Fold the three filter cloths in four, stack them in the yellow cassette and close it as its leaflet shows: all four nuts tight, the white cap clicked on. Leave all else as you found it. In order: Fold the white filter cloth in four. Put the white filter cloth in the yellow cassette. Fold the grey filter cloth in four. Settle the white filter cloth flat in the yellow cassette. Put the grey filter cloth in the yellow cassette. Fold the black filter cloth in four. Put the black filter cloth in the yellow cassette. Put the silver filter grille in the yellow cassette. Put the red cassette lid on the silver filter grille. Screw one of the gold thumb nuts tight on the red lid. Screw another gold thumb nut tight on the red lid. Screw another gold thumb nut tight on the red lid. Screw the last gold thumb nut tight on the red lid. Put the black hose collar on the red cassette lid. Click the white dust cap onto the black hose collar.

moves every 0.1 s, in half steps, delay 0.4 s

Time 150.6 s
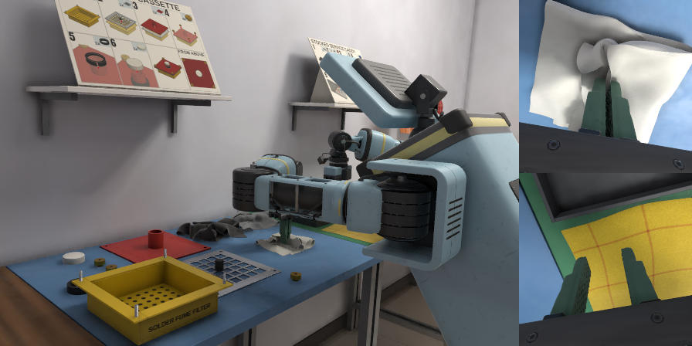C509 R570582618500600500567500574034e646538617 L524603563500600500567500574003e498549490

hold
hold
L499502499500500500510
L497502497500500500504
L497502497500500500497
L497504497
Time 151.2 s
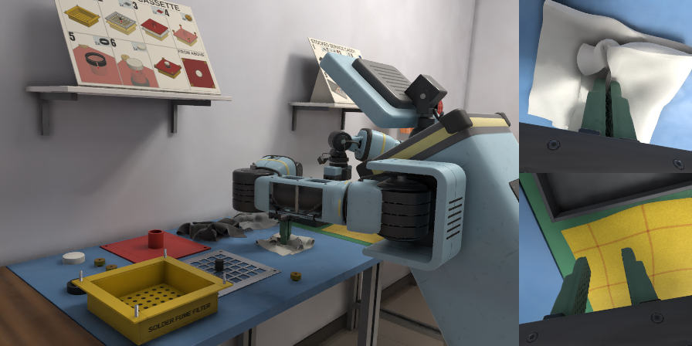C509 R570582618500600500567500574034e646538617 L524604563500600500567500574003e498549490

L496504496500500500506
L496502496
R500500500 L496502496500500500506
L496504496
L496504496500500500505
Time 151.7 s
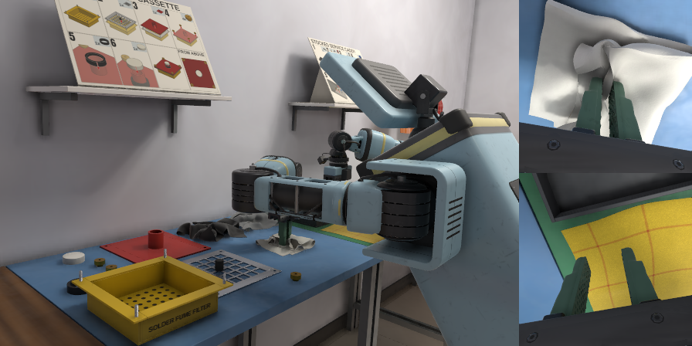C509 R570582618500600500567500574034e646538617 L523604562500600500567500574014e497549489

L496504496
L496504496500500500505
L496504496
L496504496500500500505
L495504494
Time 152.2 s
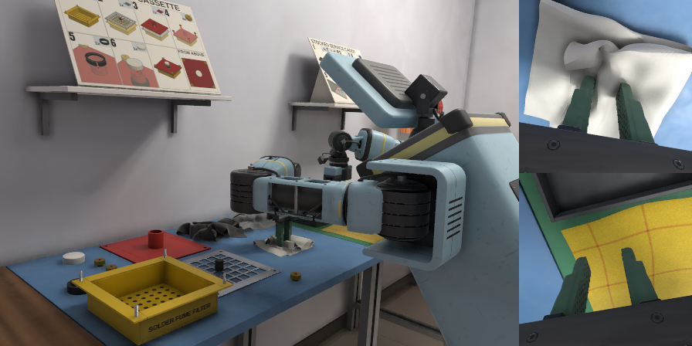C509 R571582618500600500567500574034e646538617 L522604561500600500567500574025e496549488

L495504494500500500506
L496504496
L496504496500500500505
L496504496
L496504496500500500505
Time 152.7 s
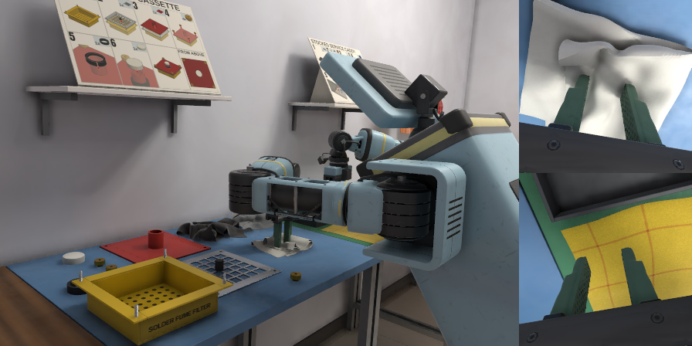C509 R571582618500600500567500574034e646538617 L521604560500600501567500574040e496549486

L496504496
L496504496
hold
hold
hold
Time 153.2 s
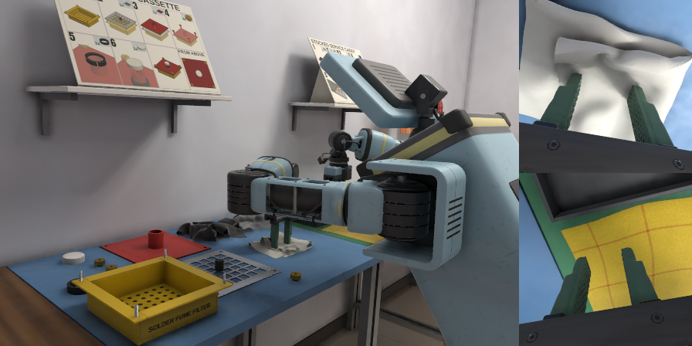C509 R571582618500600500567500574034e646538617 L521604559500600501567500574049e495549485

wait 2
L500496500
L499492499
L500484500499500499500
L500476500
L503466503
L504462504500500500505
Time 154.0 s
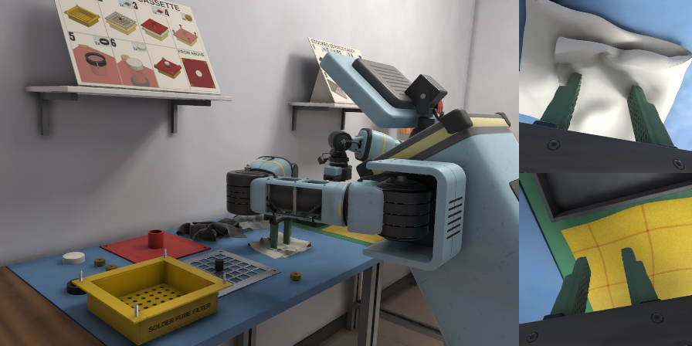C509 R571582618500600500567500574034e646538617 L520604559500600501567500574050e495549485

L505462509
L507466510499500501509
L509470513
L509476513
L505480509
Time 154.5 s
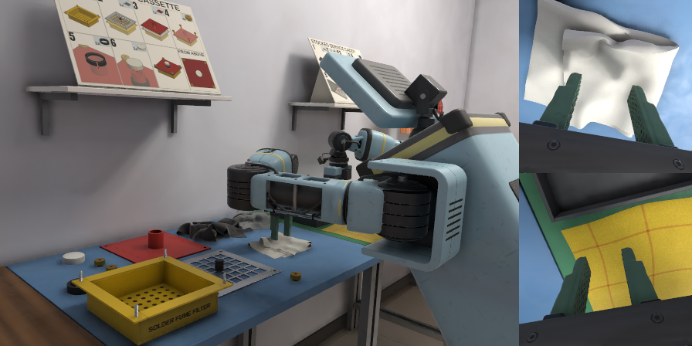C509 R571582618500600500567500574034e646538617 L521596559500600500567500574055e495545486

L505486506
L503494503
hold
hold
hold
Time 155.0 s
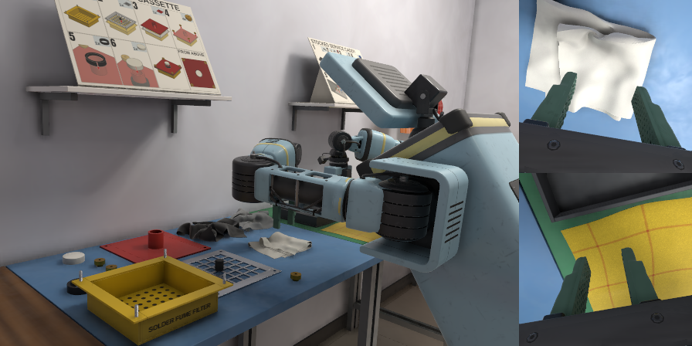C509 R571582618500600500567500574034e646538617 L523589562500600499567501574059e498542489

L500500500
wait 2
L497504497500500500497
L493508493501500499490
L488514489
L484518488500500500488
L480524483e487506480
L477526480500498500492
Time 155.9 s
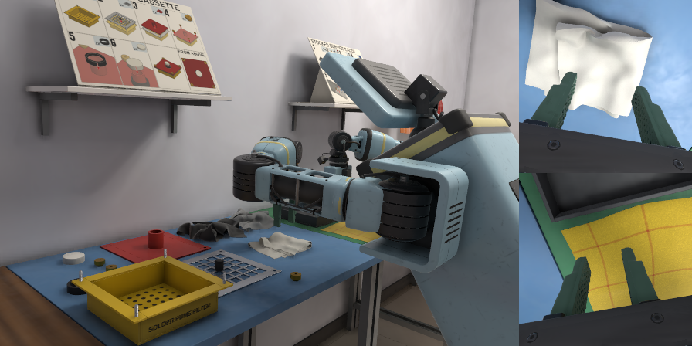C509 R571582618500600500567500574034e646538617 L523589562500600500567500574051e497543489

L481528482
L484532485
L490532492
L494528497
L499522499
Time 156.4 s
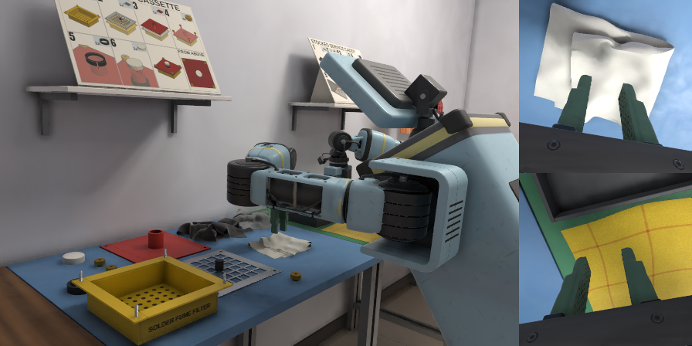C509 R571582618500600500567500574034e646538617 L517595558500600500567500575029e494545483

L500516500
L501508501
hold
hold
hold
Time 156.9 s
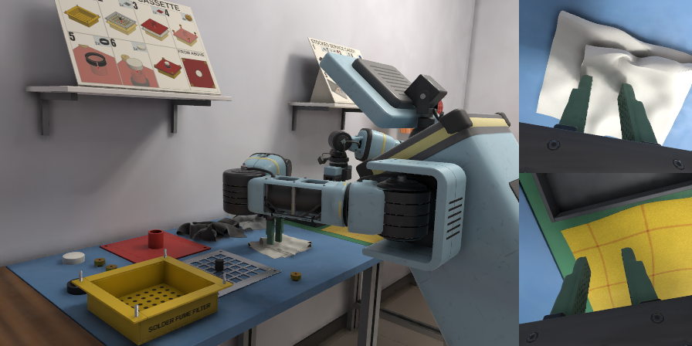C509 R571582618500600500567500574034e646538617 L516602556500600500567500574029e493549482

hold
L500502500
L500504500
hold
L500504500
L500504500
L500504500
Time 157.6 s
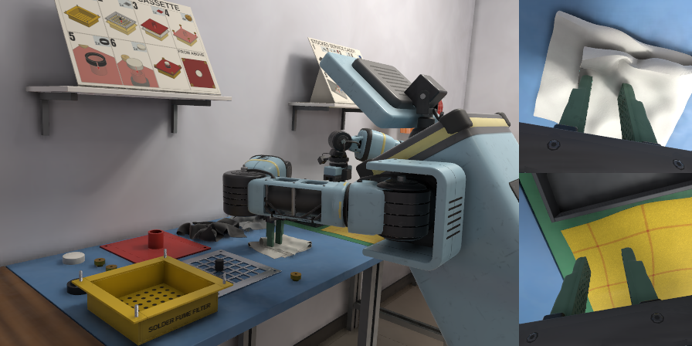C509 R571582618500600500567500574034e646538617 L516603556500600500567500574029e493550482

L500504500
hold
hold
hold
L500502500500500500496
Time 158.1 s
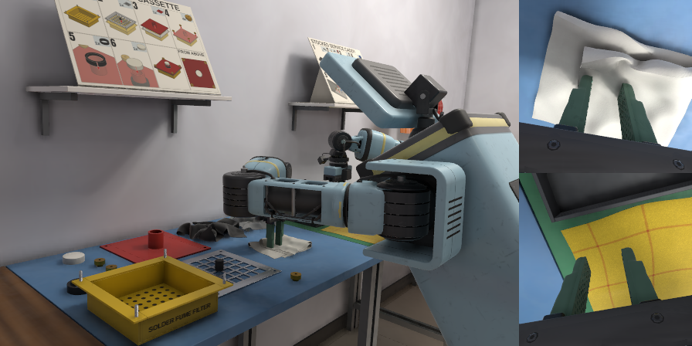C509 R571582618500600500567500574034e646538617 L516604557500600500567500575029e493550482

hold
hold
L500502500500500500497
hold
L500504500
L500504500500500500497
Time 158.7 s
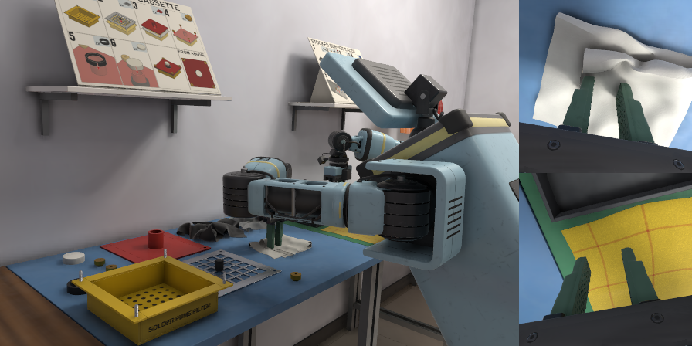C509 R571582618500600500567500574034e646538617 L516604556500600500567500575025e493550482

L500502500
hold
hold
L500504500501500499497
hold
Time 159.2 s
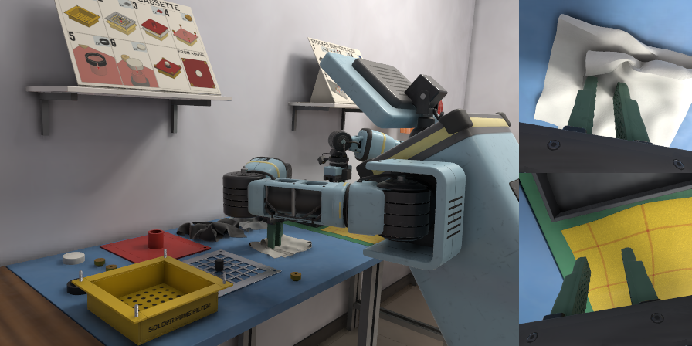C509 R571582618500600500567500574034e646538617 L516604556500600500567500575019e493550482

L500502500
hold
L500502500500500500496
hold
hold
L500504500
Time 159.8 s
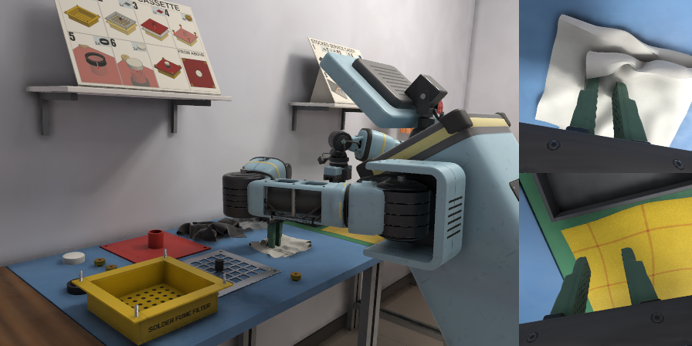C509 R571582618500600500567500574034e646538617 L516604556500600500567499575016e493550482

L500504500500500500497
L500502500
L501502501499500499497
hold
L500504500
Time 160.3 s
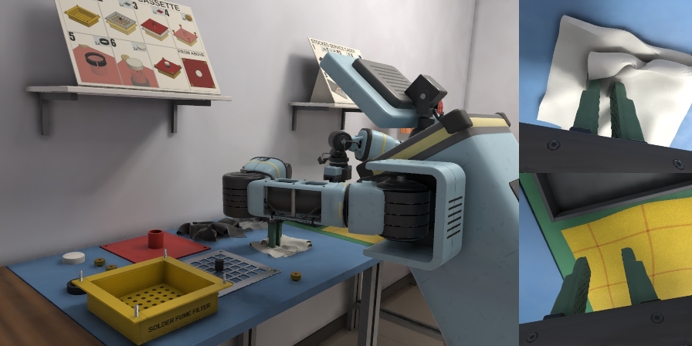C509 R571582618500600500567500574034e646538617 L516604556500600500567500574009e493550482

hold
L500502500
hold
hold
hold
L500504500
hold
L500502500
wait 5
L500504500
hold
L500502500
hold
hold
hold
hold
L500504500
hold
L500502500
hold
hold
hold
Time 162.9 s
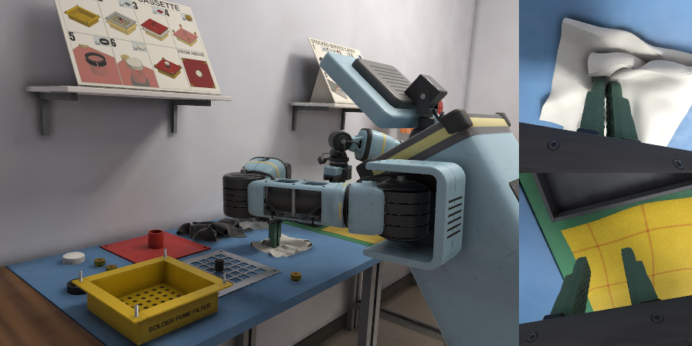C509 R571582618500600500567500574034e646538617 L516604556501600500567500574005e493550482

hold
L500504500
hold
L500502500
hold
hold
hold
hold
L500504500
hold
L500502500
hold
hold
hold
hold
hold
L500504500
hold
L500502500
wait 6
L500504500
hold
hold
L500498500
L500496500
L500492500
L500488500501502501500
L499484499501502501495
L497482500
L497482500
L500484500
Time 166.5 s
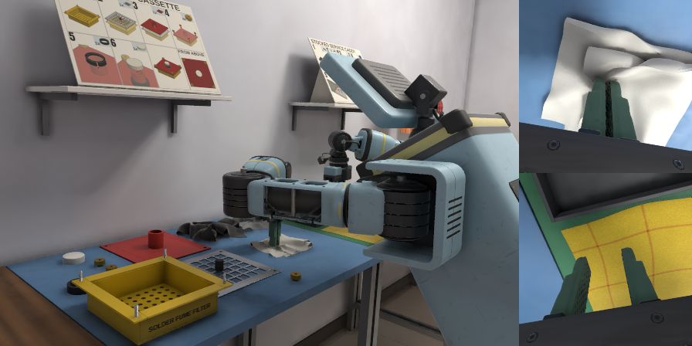C509 R571582618500600500567500574034e646538617 L516603556500600500567500574003e493550482

L500488500
L500492500
hold
hold
L500500500
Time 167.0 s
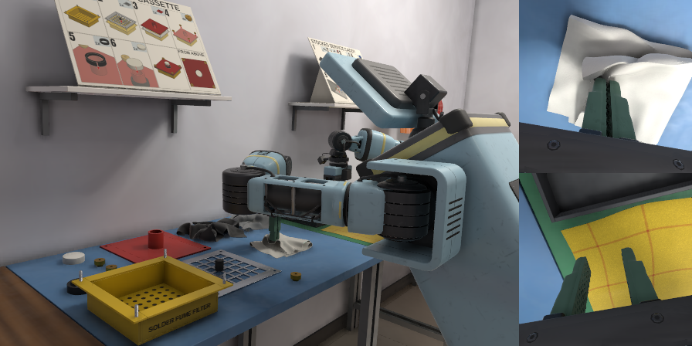C509 R571582618500600500567500574034e646538617 L515598556500600500567500574002e493548482

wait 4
L499500499
L497500497
L496502496500498500500
L496502493500496500500
L495502491500496500500
L493502490500496500500
L492502488500496500500
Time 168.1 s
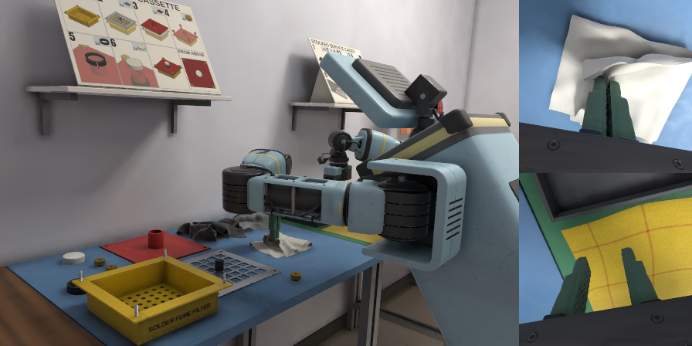C509 R571582618500600500567500574034e646538617 L515598556500600500567500574002e492548481

L493502490500494500500
L495502491
L495502491500496500500
L496500493
L499500496
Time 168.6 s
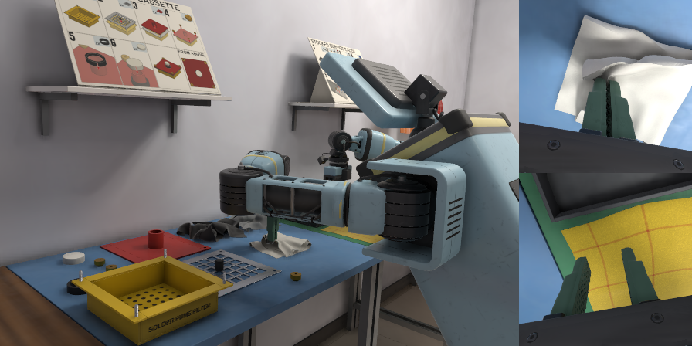C509 R570582618500600500567500574034e646538617 L513598553500600500564500577002e491548478

hold
hold
hold
hold
hold
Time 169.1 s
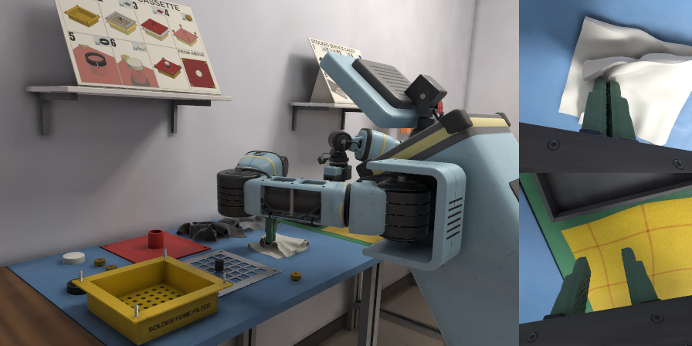C509 R571582618500600500567500574034e646538617 L512599551500600500562500578002e490548477

L500502500
L500504500
L499508499
L499510499499498501500
L499512499
L499512499
L497512500
L499510499
L500508500
